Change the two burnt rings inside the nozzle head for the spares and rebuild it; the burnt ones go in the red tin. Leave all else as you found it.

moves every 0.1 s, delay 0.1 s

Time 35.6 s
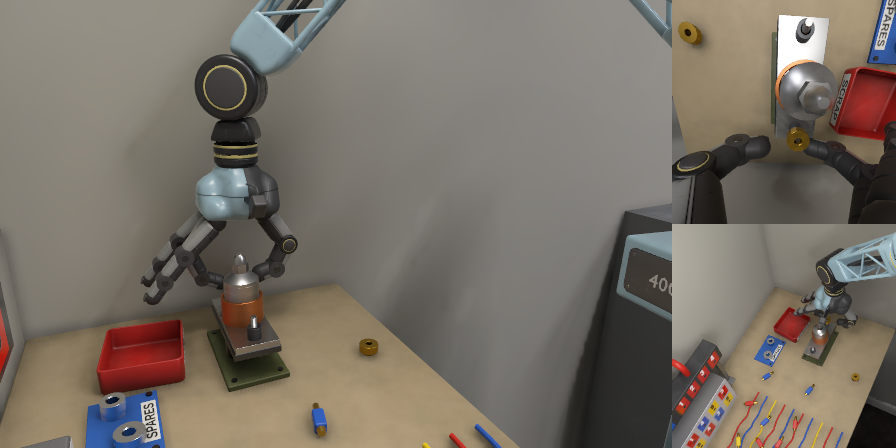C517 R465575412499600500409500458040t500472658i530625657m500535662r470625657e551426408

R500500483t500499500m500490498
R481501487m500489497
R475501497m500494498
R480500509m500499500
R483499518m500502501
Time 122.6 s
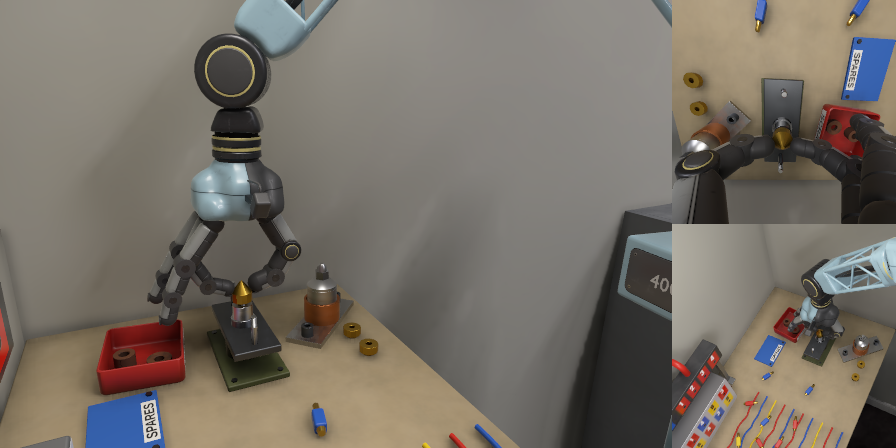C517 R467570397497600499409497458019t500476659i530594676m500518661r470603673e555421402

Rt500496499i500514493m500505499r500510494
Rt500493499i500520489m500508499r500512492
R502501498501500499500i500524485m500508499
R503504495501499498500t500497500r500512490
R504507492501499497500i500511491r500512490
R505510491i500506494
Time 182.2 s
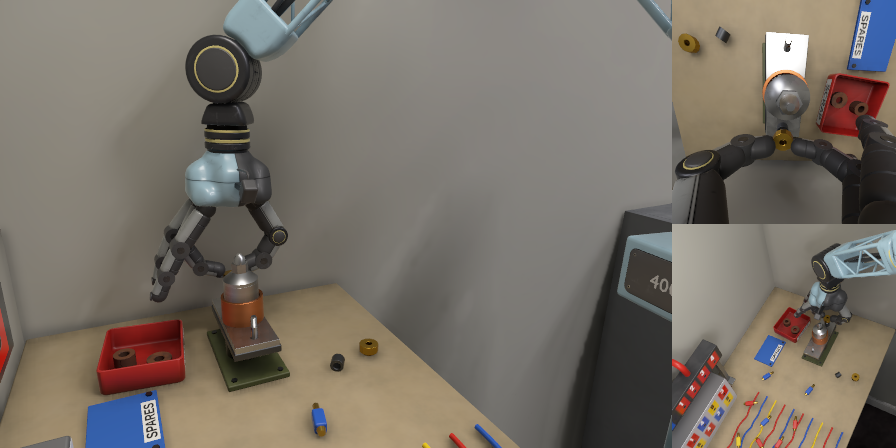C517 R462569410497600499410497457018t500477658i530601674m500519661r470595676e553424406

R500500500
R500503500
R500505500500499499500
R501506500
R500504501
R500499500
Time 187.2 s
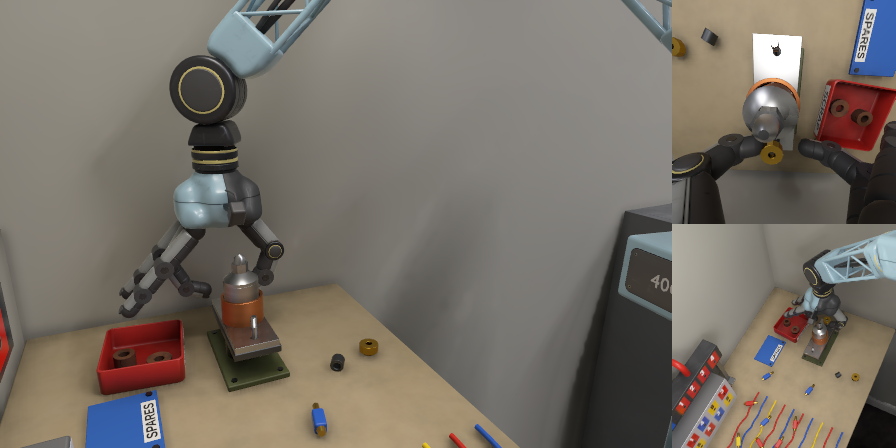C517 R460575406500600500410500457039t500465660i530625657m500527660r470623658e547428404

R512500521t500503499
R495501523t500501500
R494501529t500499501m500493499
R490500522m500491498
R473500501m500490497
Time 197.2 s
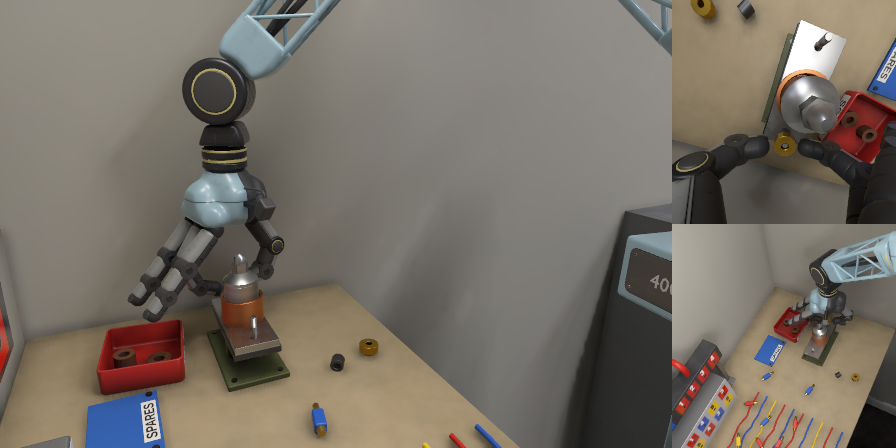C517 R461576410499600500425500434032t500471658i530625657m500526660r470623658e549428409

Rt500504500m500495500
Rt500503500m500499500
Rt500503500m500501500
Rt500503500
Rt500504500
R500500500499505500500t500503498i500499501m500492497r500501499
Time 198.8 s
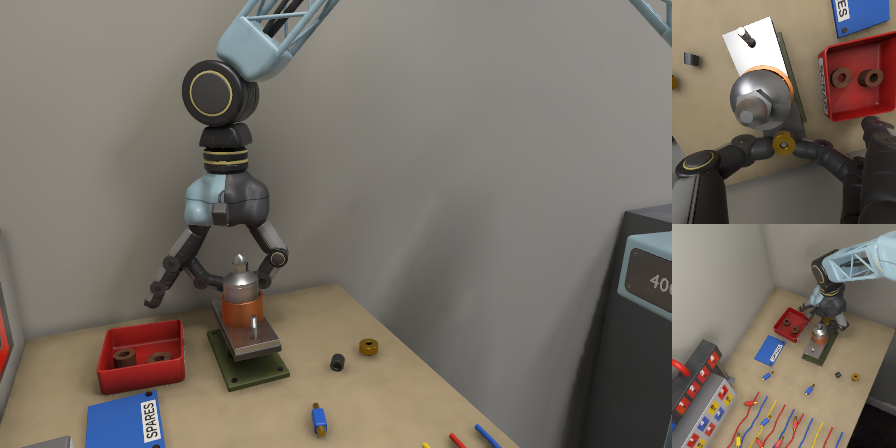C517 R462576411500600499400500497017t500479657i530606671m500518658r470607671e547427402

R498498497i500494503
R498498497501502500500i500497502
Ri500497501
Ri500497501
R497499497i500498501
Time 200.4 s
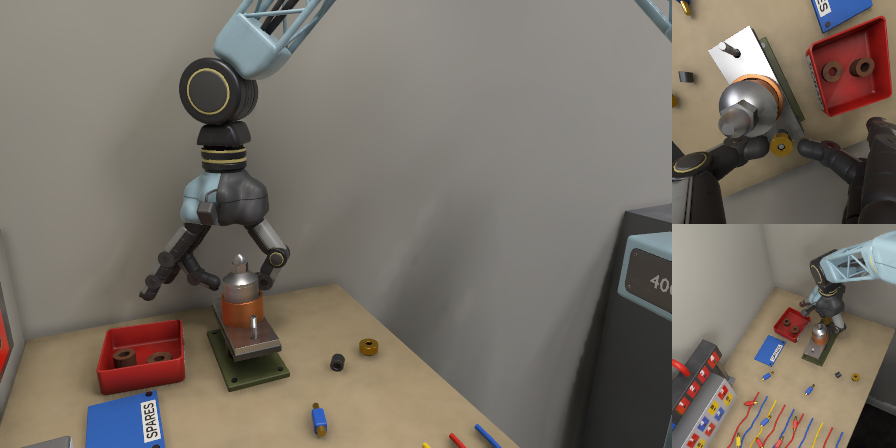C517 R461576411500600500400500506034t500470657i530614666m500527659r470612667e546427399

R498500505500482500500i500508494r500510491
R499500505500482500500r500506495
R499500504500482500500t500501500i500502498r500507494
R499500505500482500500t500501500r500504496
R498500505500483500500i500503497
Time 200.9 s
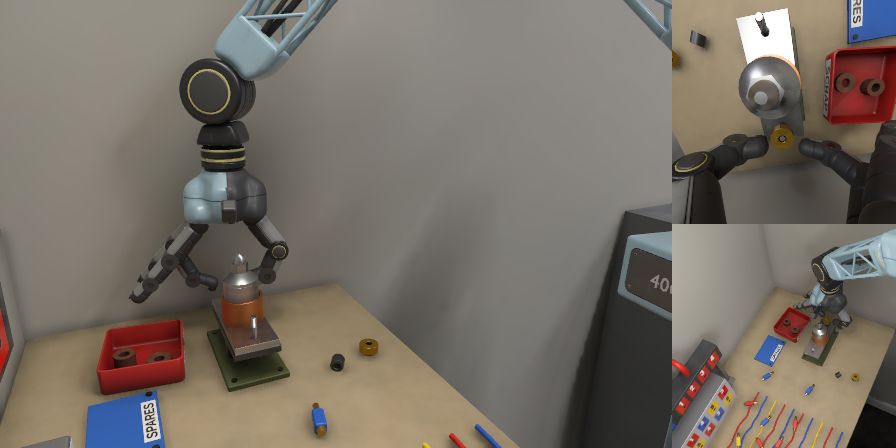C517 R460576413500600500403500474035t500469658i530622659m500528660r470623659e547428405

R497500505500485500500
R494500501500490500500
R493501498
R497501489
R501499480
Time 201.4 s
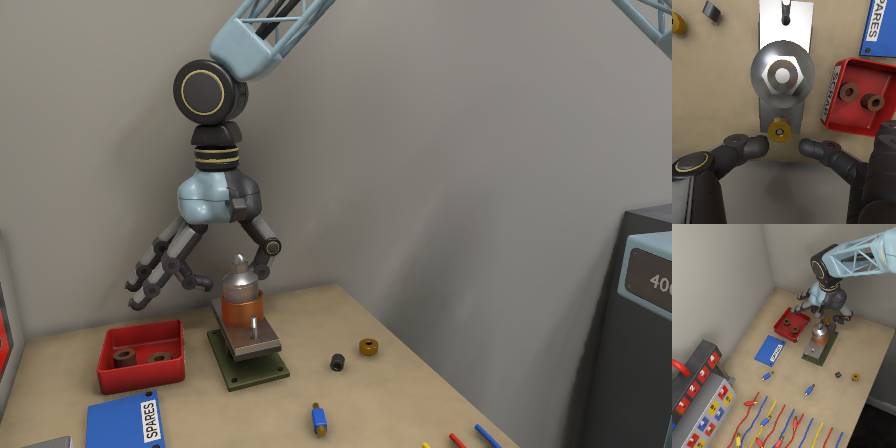C517 R458576414501600500410500457035t500470658i530622659m500528660r470624657e546430408

R502498475
R503500477
R512500489t500505498
R520500505t500507498
R516499518
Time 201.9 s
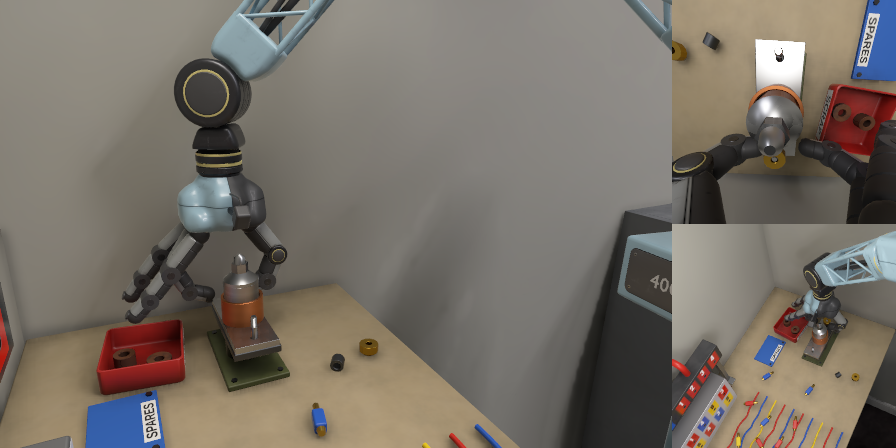C517 R462576406500600500410500457037t500468658i530622659m500528660r470624657e547428404

R504500522t500502500
R498501525t500499500
R497501524t500499500m500495499
R488500511m500493498
R478500492500499500500
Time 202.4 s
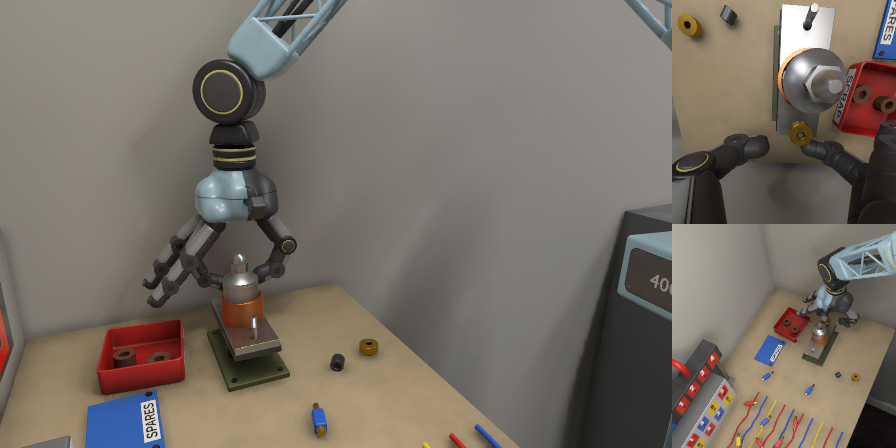C517 R464576417500600500410500457036t500470658i530622659m500529661r470624657e549428408

R484500479500492500500m500499499
R499500479501485500500m500501500
R509498490501481501500e507496505
R510498499500482501500e510497511
R506499503499490500500t500501499
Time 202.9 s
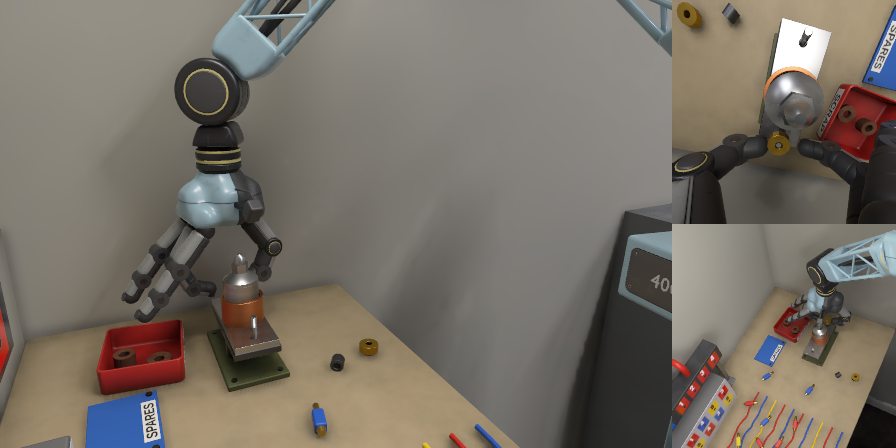C517 R460576410500600500421500439035t500469658i530622659m500527660r470624657e547429408

Rt500501500
R500500499500500500500
hold
hold
R500501501t500502500i500503497m500498500
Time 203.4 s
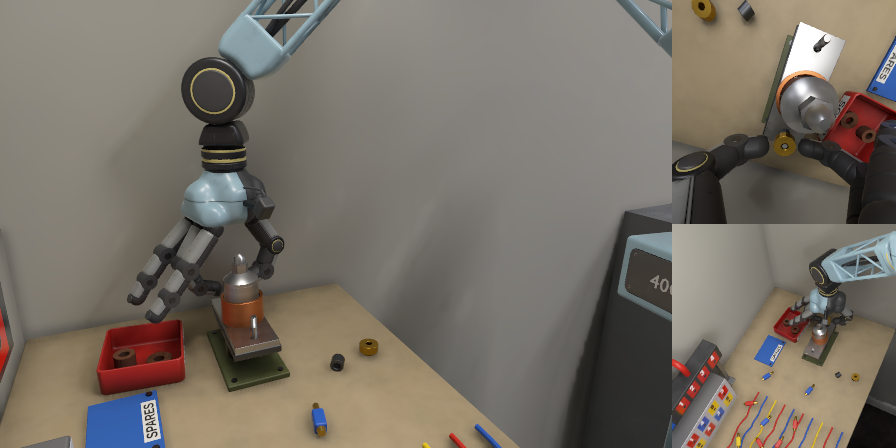C517 R462575410500600500425500434034t500470658i530622659m500527660r470624657e549429410

R500502501t500505500m500495500
hold
Rt500504500i500503497m500495500
R500500500t500503500m500500501
Rt500503500m500501500
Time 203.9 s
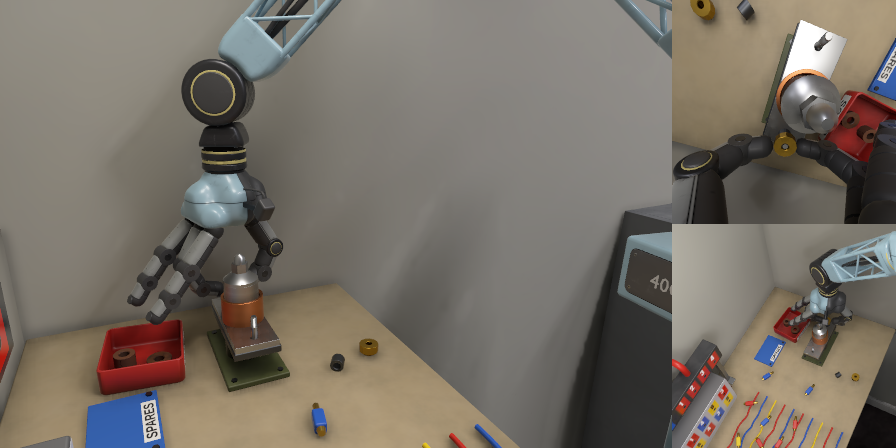C517 R461576410500600500425500434025t500475658i530621660m500523660r470624657e549429410

Rt500503500
R500500500500501500500t500504500
R500500500500509500500t500504500
R500500500500517500500t500499499m500499499
R500500500500521500500t500506496i500502498m500487494r500498502
R500500499500522500500t500514491i500498501m500475486r500495504
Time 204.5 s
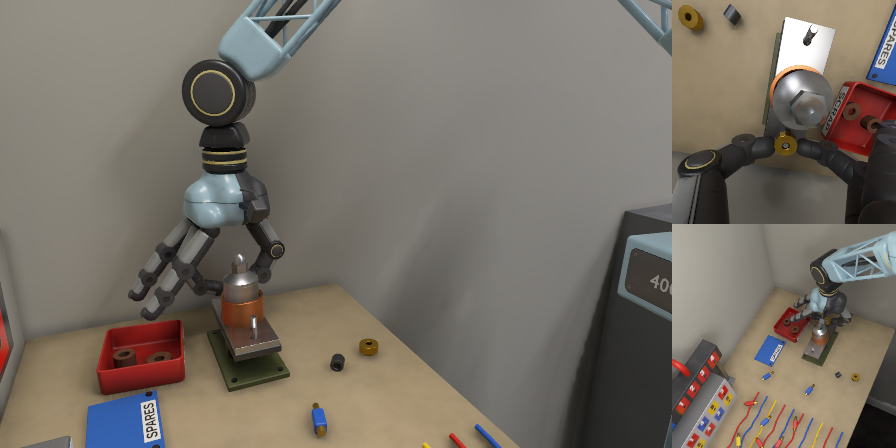C517 R462576411500600500415500448023t500478658i530621660m500524660r470624657e548429409

R500499499500522500500t500521486i500495504m500467478r500493506
R500499499500522500500i500493505m500469480r500492506
R500498499500522500500t500521487i500495504m500469480r500492506
R499498498500521500500t500521488i500497502m500469481r500492506
R499498496500521500500t500521488i500499500r500492505
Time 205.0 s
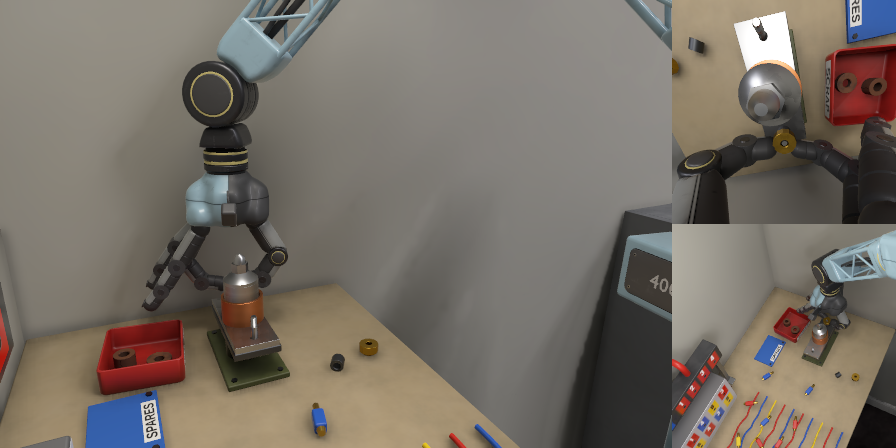C517 R461576413500600500401500486012t500481656i530609670m500516657r470615664e547428404

R500498493500520500500r500492505
R499499489500513500500t500520489i500501499m500475484r500492505
Rt500517491m500479487r500492504
Rt500516493m500481489r500493504
R496498486t500513494i500504497m500484491r500493504
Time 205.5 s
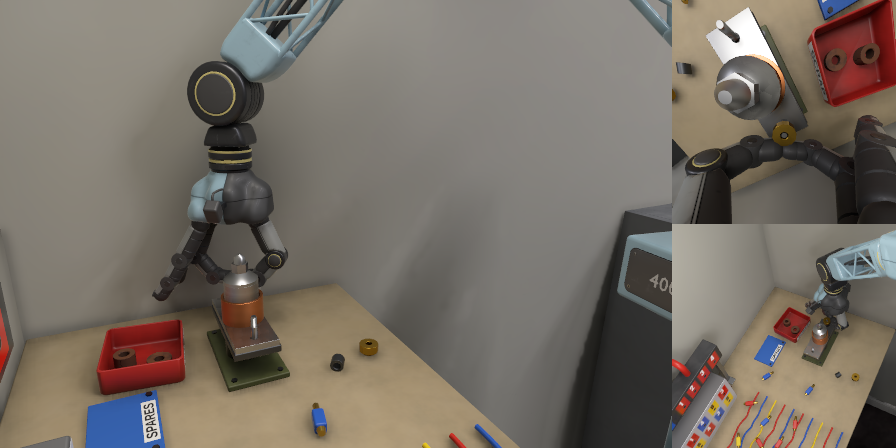C517 R462576414500600499400500509000t500489654i530603673m500506655r470603672e547427402

Rt500508496i500503498m500490494r500496502
R496499486t500503498i500502499m500496497r500501499
Rt500500499i500501499m500500499r500504498
R496499486t500500499
Rt500500498m500500499
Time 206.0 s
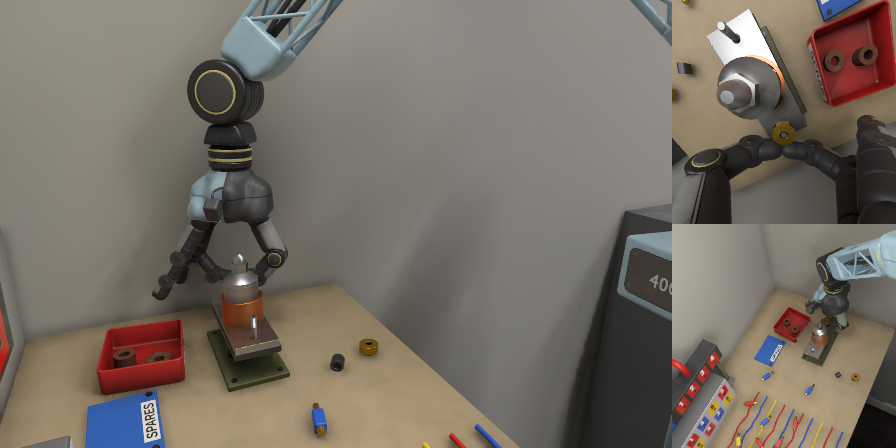C517 R462576414499600499400500509000t500486656i530603674m500507656r470601673e547427402

R497499487t500500498i500498502m500500499
Rt500499499i500500501m500504500r500503498
Rt500494500i500507496m500510501r500509495
Rt500489502i500514491m500516503r500514491
Rt500484502i500514490m500520504r500513491
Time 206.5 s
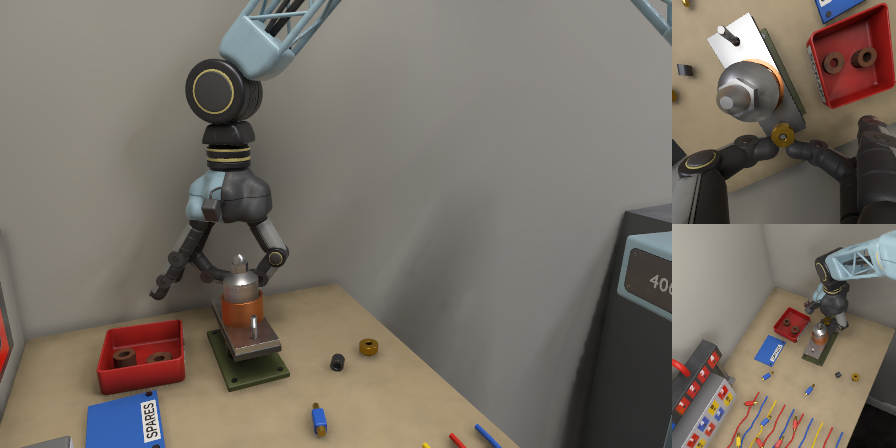C517 R462576413500600499400500509012t500480657i530606672m500515657r470608669e547427401

Rt500486502i500509493m500518503r500512491
R499500500t500488501i500512490m500508502r500509493
R501500502t500498500m500499501
Rt500504500i500510492m500495500r500504497
Ri500507493
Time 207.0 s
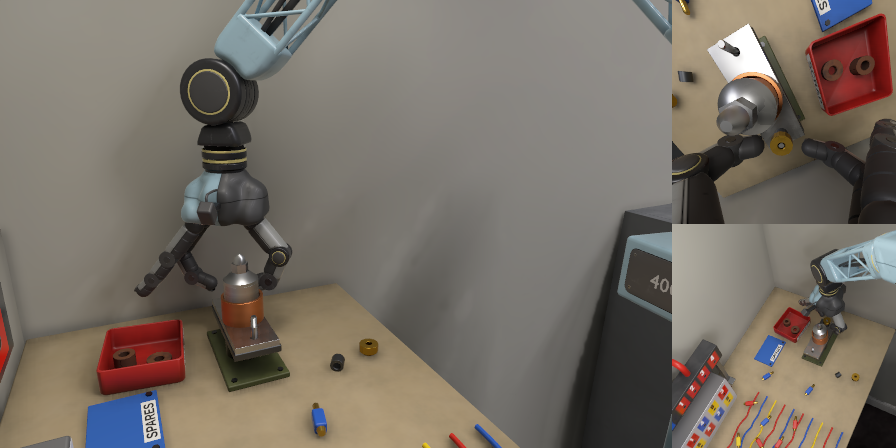C517 R461576411500600500400500508043t500465658i530619662m500531660r470623658e546427400

Ri500504496
R500500499500496500500
R501500498500482500500
R502500498500470500500
R502499499501464500500
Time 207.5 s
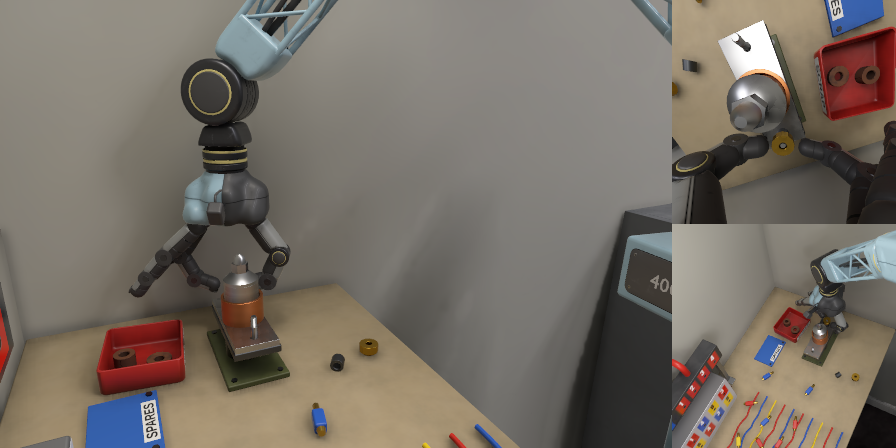C517 R462576411500600500400500491035t500470658i530624657m500528660r470625657e547427401

R501499499501464500500
R500500499500464500500e505504519
R500500500500468500500
R500500501500482500500
hold
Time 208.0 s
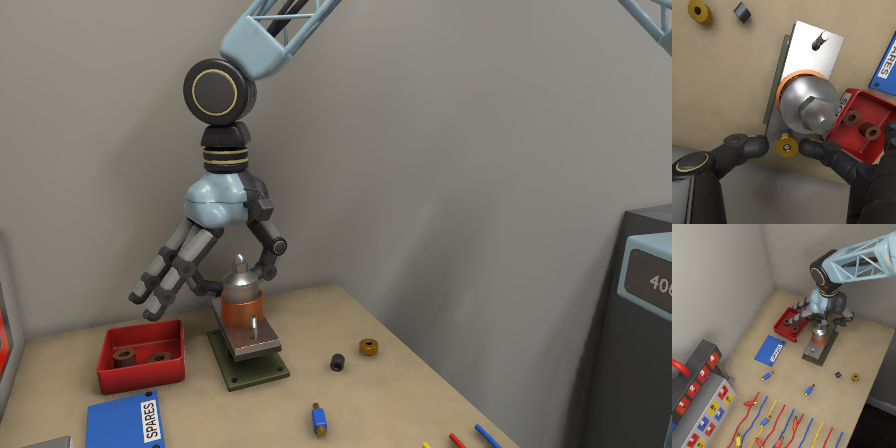C517 R462576411500600500424500435035t500470658i530624657m500528660r470625657e549428409

hold
hold
hold
R499499498499500500500t500499500m500499500
R498499497t500503500m500496500
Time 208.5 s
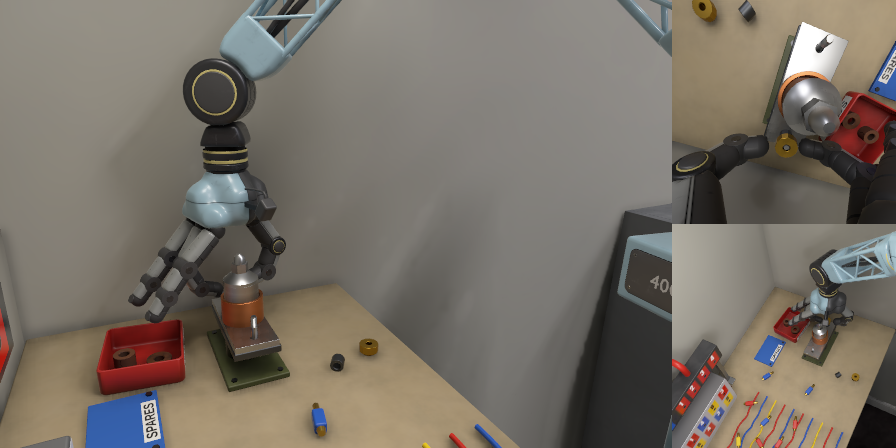C517 R462576410500600500425500434035t500470658i530624657m500528660r470625657e549429410

R499500498t500504500m500495500
Rt500505500m500495500
Rm500495500
R500500500t500503500m500495500
Rt500503500m500499500
Rt500499499m500499499
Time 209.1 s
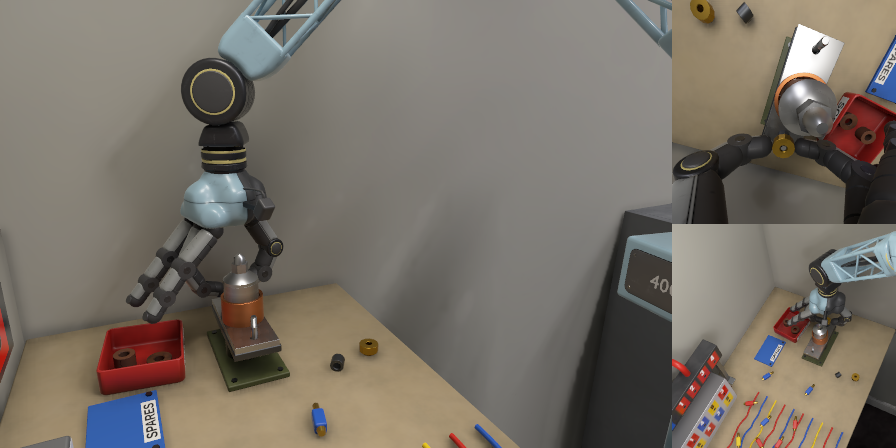C517 R462576409500600500425500434024t500474659i530624657m500521661r470625657e549429410

Rt500507495i500497503m500487493r500498502
Rt500514491i500493506m500475485r500494505
Rt500520488m500468479r500491508
Rt500518490i500492506m500470481r500492507
Rt500520490i500492506m500470481r500492506
Ri500492506r500492506
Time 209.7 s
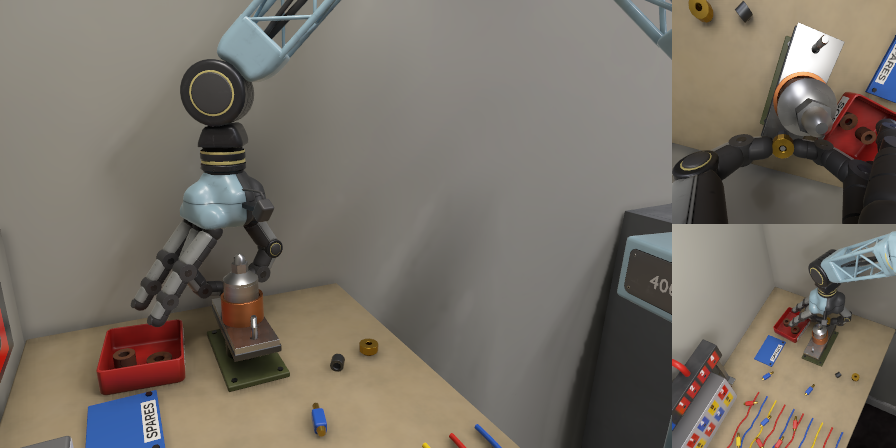C517 R461576410500600499425500434020t500476657i530618663m500519659r470618663e549429410

Ri500492505r500493505
R501499499500501500500i500492505m500469481
R501499500500509500500i500492505
R501499500500517500500i500492505
R501499499500521500500i500492505
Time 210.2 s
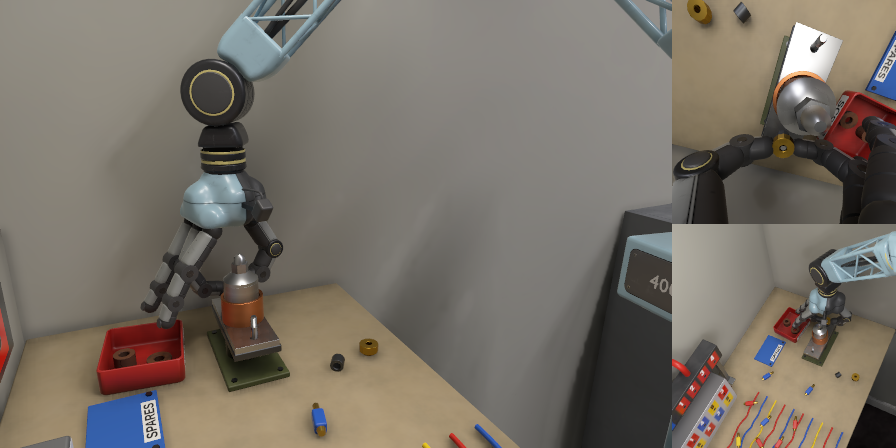C517 R461576410500600499422500438019t500477657i530606671m500519659r470607671e548429409

R501499499500522500500
R501499499500522500500
R501499499500522500500
R501499499500523500500
R501499500500523500500
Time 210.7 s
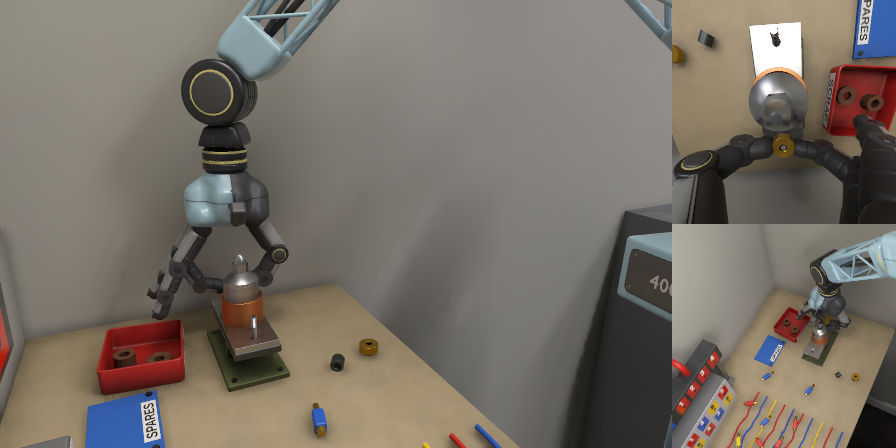C517 R462576410500600499404500472019t500477657i530598676m500519659r470606671e548428404

R501499499500522500500
R501499499500521500500
R500499499500514499500
hold
R500500499501501500500
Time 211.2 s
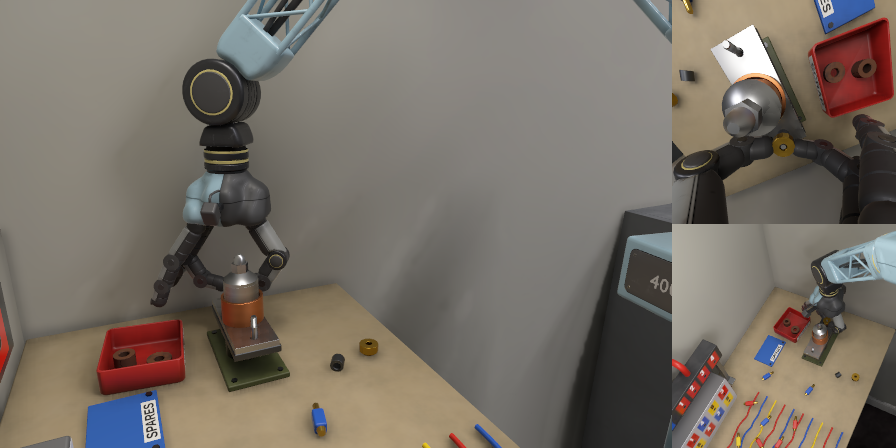C517 R462576410500600499400500508019t500477657i530598676m500519659r470606671e547427400

hold
hold
R500499499t500514492i500501499m500476486r500501499
Rt500505498i500500499m500491497
Rt500499500i500501500m500499500r500501500
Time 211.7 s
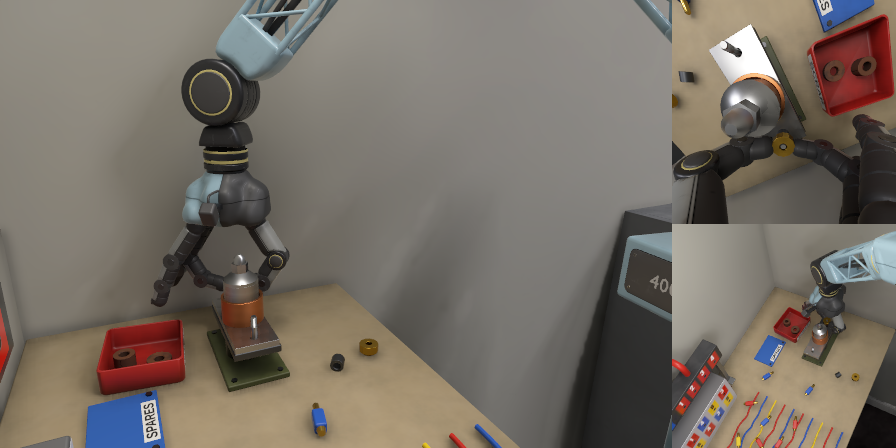C517 R462576411500600500400500508019t500477657i530598675m500519659r470605672e547427399

R500499499i500500501m500499500
R500499499t500500499i500500501m500500499r500503498
Rt500500499m500500499
Rt500498499i500499500m500502499r500500501
Rt500494500i500508495m500507500r500506496
Rt500493500i500515490m500508500r500510492
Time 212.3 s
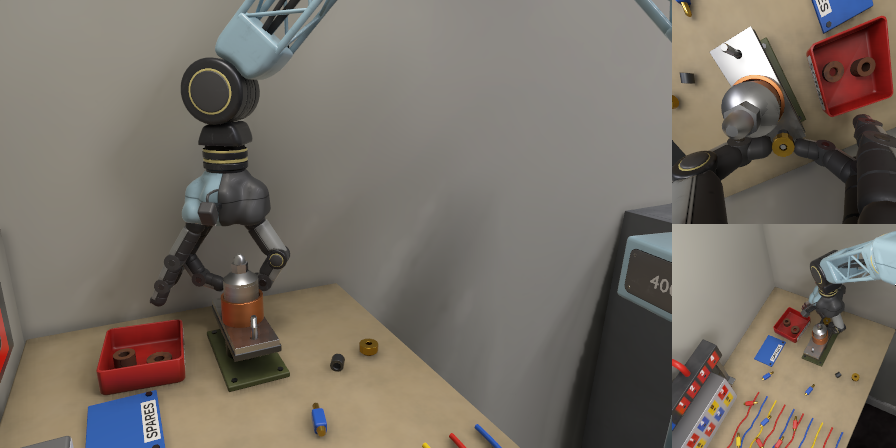C517 R462576410500600500400500508025t500474657i530598676m500522660r470607671e547427399

Rt500495500m500506500r500508494
Rt500499500i500514490m500502500r500513490
R500495500t500501500i500514489r500512490
R500487500t500502501r500510492
R501470500i500508494
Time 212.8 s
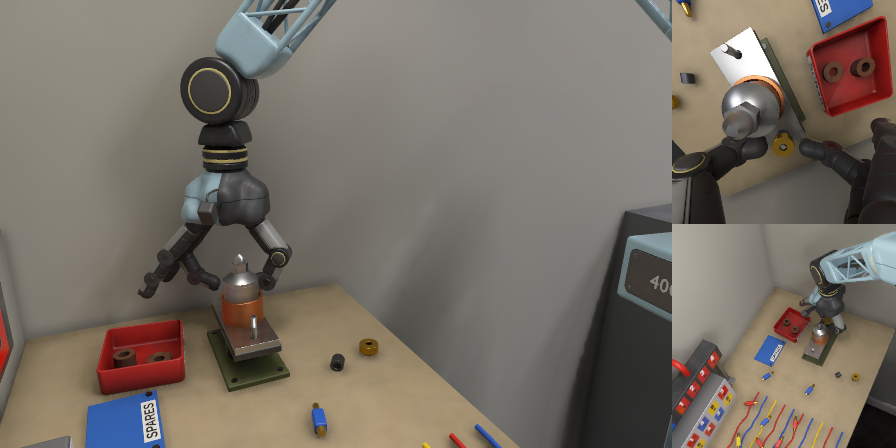C517 R462575410500600500400500508036t500469657i530617663m500528660r470616664e547426399

R501453500499499500500i500504497r500507494
R504445498500492500500t500504500m500497500r500507494
R509446495501482500500t500505500m500496500
R514460491503471501500m500496501e532479498
R519478490503461502500m500496501
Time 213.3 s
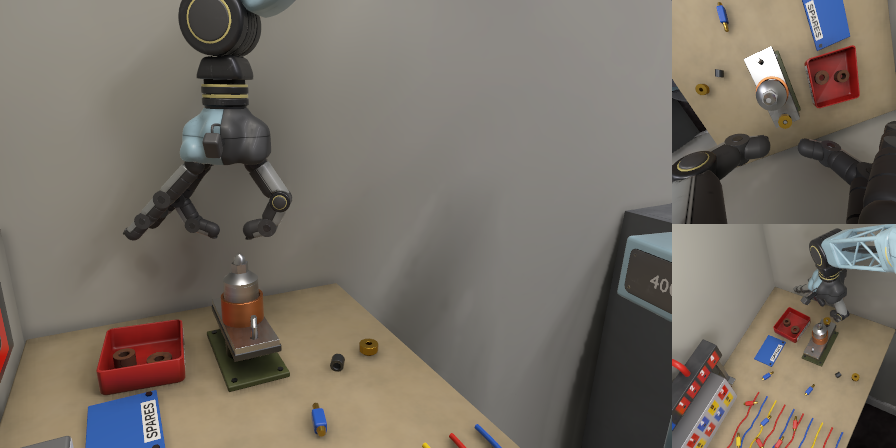C517 R463552409499600501400499496031t500472658i530625657m500526660r470624658e559417396

R521496490503455503500t500503500m500497500
R521506489503454504500t500505497i500498502m500489495r500498501
R521510489502455504500t500499500i500499500m500498500r500500499
R521511490501456504500t500500499m500497499r500500499
R520512491500457504500t500499501i500502498m500504502r500502498
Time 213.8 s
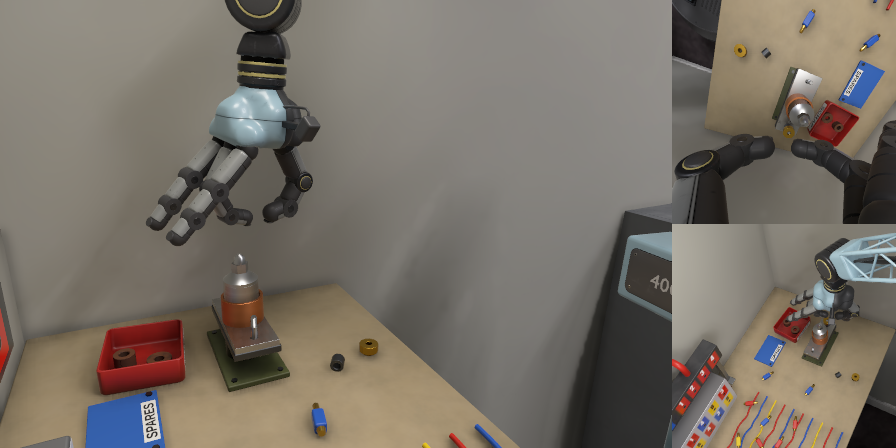C517 R474549404491600502432496426017t500477657i530623658m500518658r470623658e573410398

R520511491500458504500
R519511491499459504500r500501500e515502524
R518511492498460504500e514505529
R518511493497460503500e512507533
R518511492497459503500e510510537
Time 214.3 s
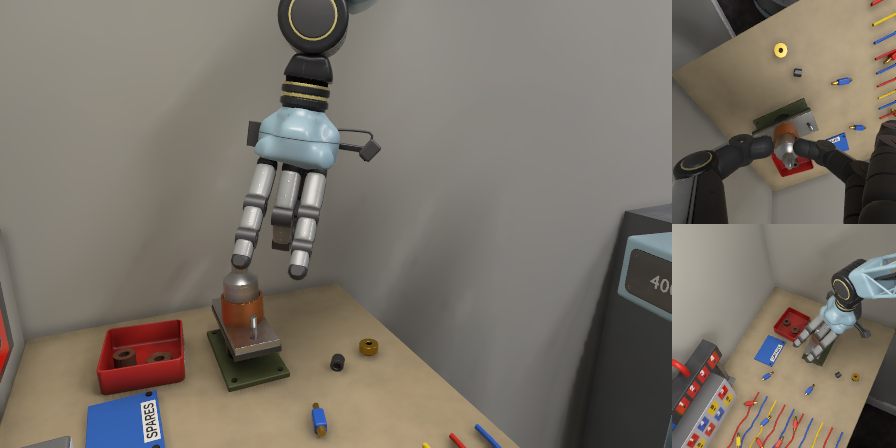C517 R484555399486599492503493400022t500476658i530623659m500521660r470626656e581409408

R518511491497458503500e508515541
R519513491496457502500
R519514490495456501500
R519519490495456501500
R517525491496459500500
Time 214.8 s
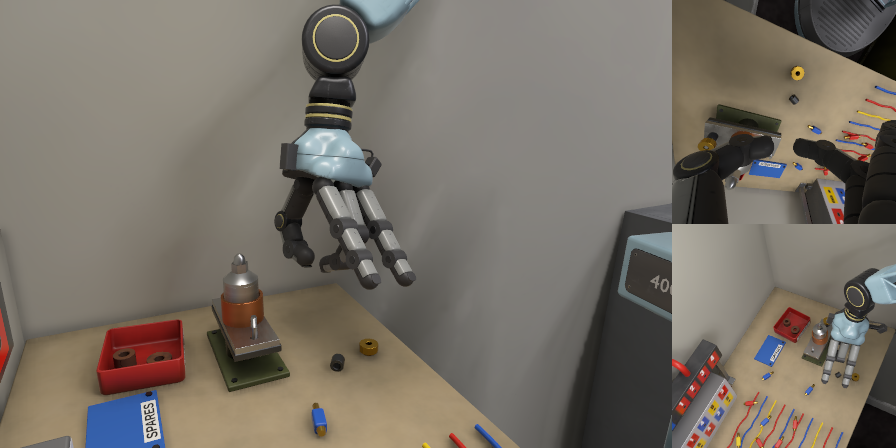C517 R494561394494597478573489432022t500476658i530623659m500521660r470625657e584418429

R514531493497467499500
R510536494497476499500
R506535497498486500500
R503531499499494500500
R500522499
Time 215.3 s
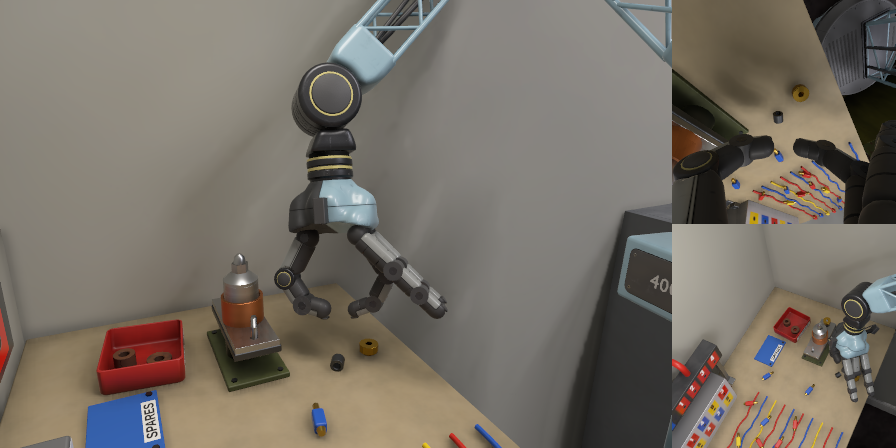C517 R501577390508596472597486481022t500476658i530623659m500521660r470625657e575434447

R500514500
R500506500
R500502500
hold
R500500500
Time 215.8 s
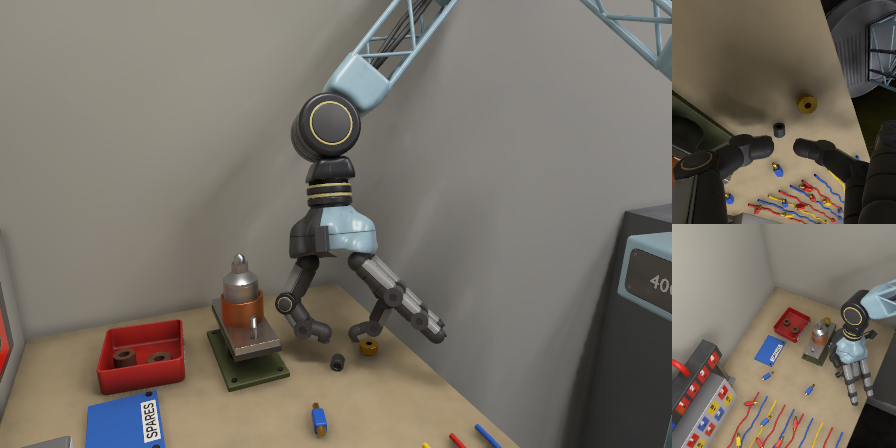C517 R501584390509596472597486482022t500476658i530623659m500521660r470625657e571438448

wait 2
R500505498
R499510496
R499514496
R499514498
R500512499
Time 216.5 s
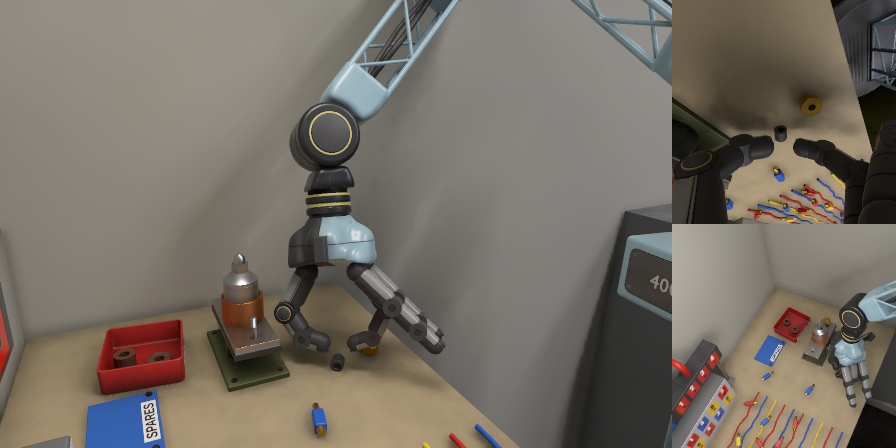C517 R501588389509596472597486482022t500476658i530623659m500521660r470625657e569440448

R500508500
R500504500
hold
hold
Rt500502500i500502498m500499500
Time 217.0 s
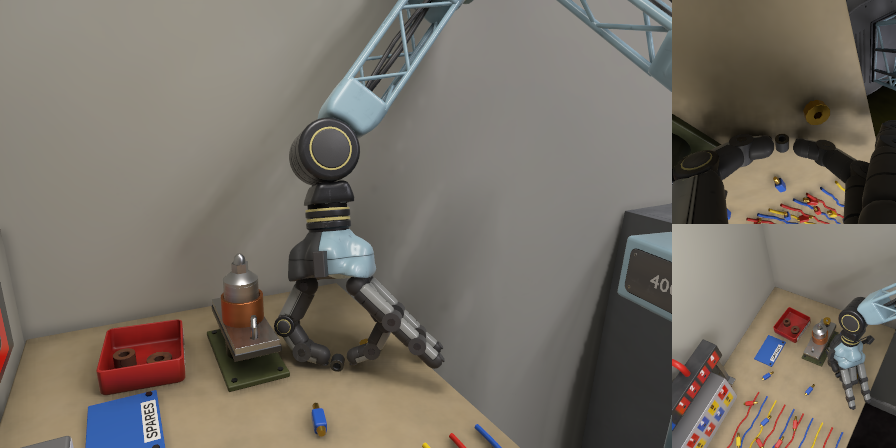C517 R501592389508596472597486482022t500476658i530623659m500521660r470625657e566443449

Rt500506500m500496500
hold
Rm500496500
Rt500503500m500496500
Rt500503500m500496500
Rt500503500m500496500
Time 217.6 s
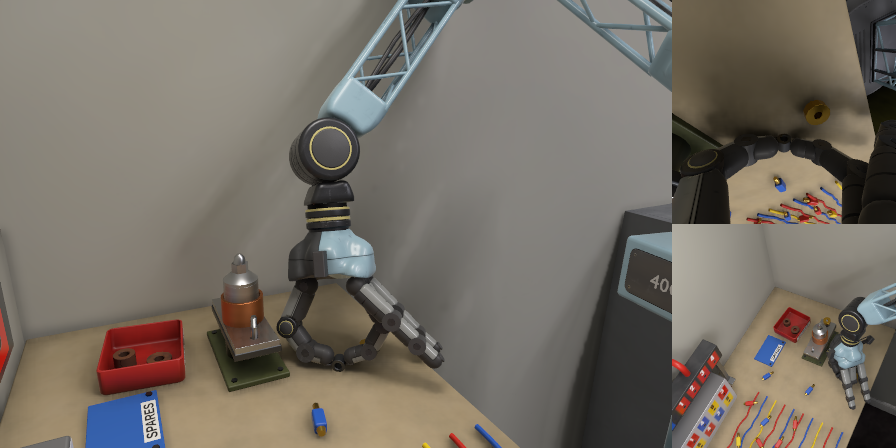C517 R501592389508596472597486482012t500482658i530622659m500516660r470625657e566442449

Rt500500499i500502498m500498499
Rt500501498i500500499m500496497r500497502
Ri500498502r500495504
Rt500503498i500498502m500495498r500494505
Ri500498501r500492506
Rt500504499i500497502m500494498r500492506
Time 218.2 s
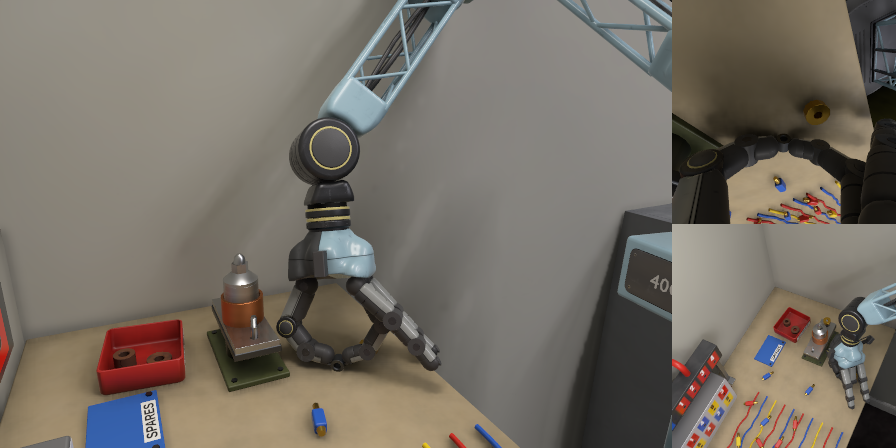C517 R501592389508596472597486482010t500482657i530618663m500515659r470621660e566442449

Ri500496503m500493497r500492506
Rt500505498i500492506r500492505
Ri500492505m500492496r500492505
Rt500506497i500493505m500491496r500492505
Ri500494504r500492505
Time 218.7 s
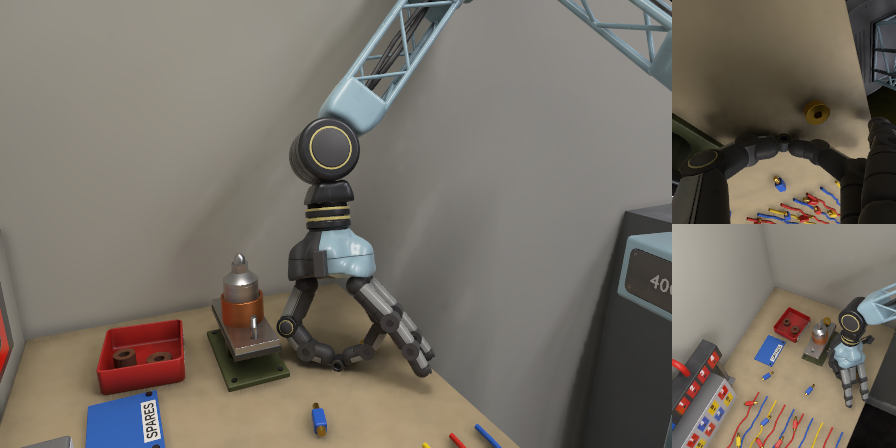C517 R501592389508596472597486482010t500482658i530611668m500515660r470608669e566442449

Rt500504498i500493504m500493497r500492505
Ri500496503m500494497r500493504
R500498500501499500500t500503499i500497501m500495498
R500495500t500504498i500498501m500494497
R500489499t500503499i500502499m500495498r500499500
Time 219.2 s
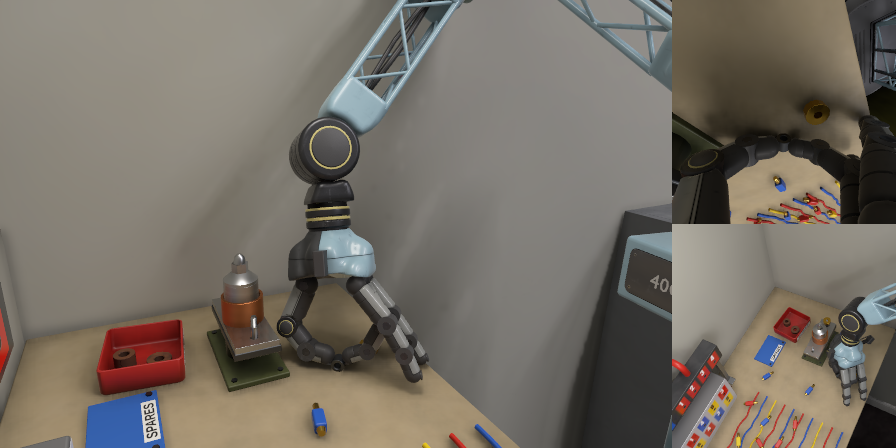C517 R501592389509596473597486482010t500482658i530604673m500515660r470598675e566442448

R501482499i500500499m500496498r500501499
R500469498501499500500i500501499r500503498
R499458497503497499500i500504497r500504498
R494457494507494499500i500499500
R489463493512491499500t500503498i500497501m500494497r500499500
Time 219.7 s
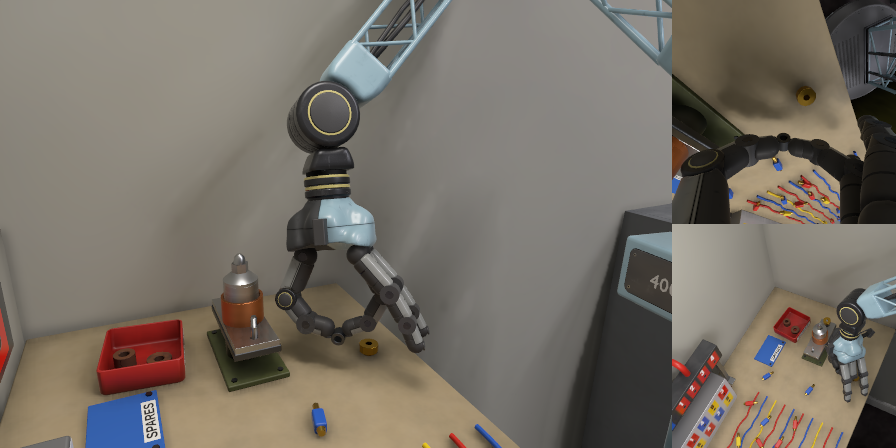C517 R501579388509596475598487484009t500482658i530604672m500515660r470600674e572434444

R485471491517487499500t500504498i500495503r500497501e487481464
R484477491521484500500i500494503m500493496r500496502e480487464
R483484493523483502500t500505497i500494503m500492496r500497502e477494469
R483488494524483503500t500506497i500496502m500491496e475499473
R484492494524483504500i500497501r500498501e475498468
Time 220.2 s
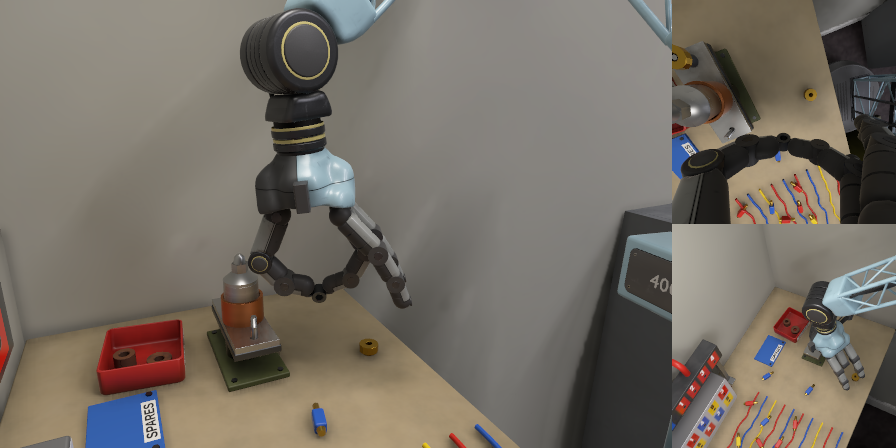C517 R493564385510599508599489504009t500482658i530598675m500515660r470597675e567425427

R484496495525483506500m500490495e477494459
R485498495525483508500e478493455
R487500497526483510500e479496456
R487502498526482511500e477500459
R487504498526481513500e475505461
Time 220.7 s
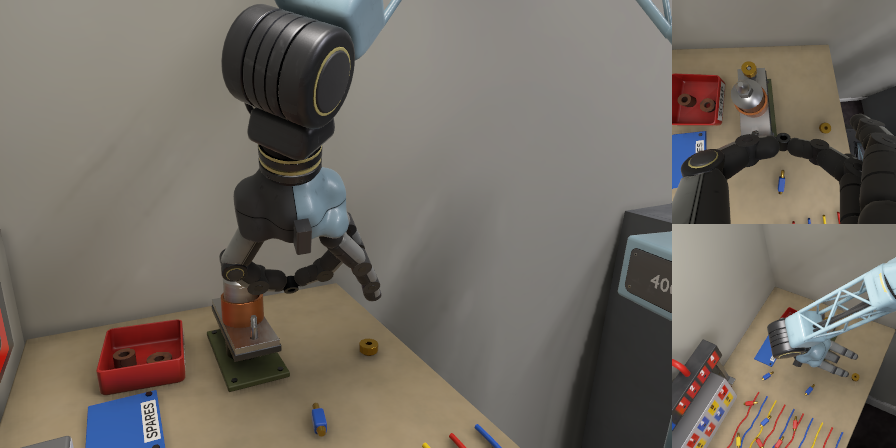C517 R485561384490586549595494530009t500482658i530595676m500515660r470595676e555423408

R488505499526481516500e471511464
R489507500525481517500e466519468
R490509500523482518500e463526473
R492509500520484517500e463530478
R494509500516487515500e465531482
